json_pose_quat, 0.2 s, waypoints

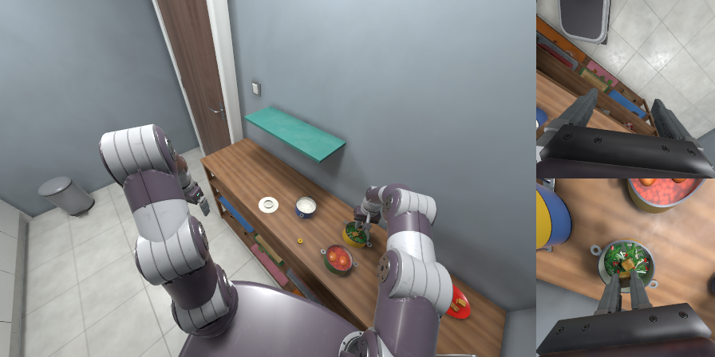R 564 -253 98, -2 -7 -100, -4 100 -7, 19. L 323 433 267, 0 0 -100, 0 100 0, 94. Base. Camera 20 26 863, 66 22 -72, 31 -95 0
{"right": {"position": [0.564, -0.253, 0.098], "rotation": [0.011, 0.022, -0.999, 0.037], "gripper": 0.019}, "left": {"position": [0.323, 0.433, 0.267], "rotation": [0.001, 0.000, -1.000, 0.000], "gripper": 0.094}, "base": [0.000, 0.000, 0.000]}

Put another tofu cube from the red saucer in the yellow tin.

{"right": {"position": [0.587, -0.253, 0.090], "rotation": [-0.004, 0.045, -0.999, 0.001]}, "base": [0.000, 0.000, 0.001]}
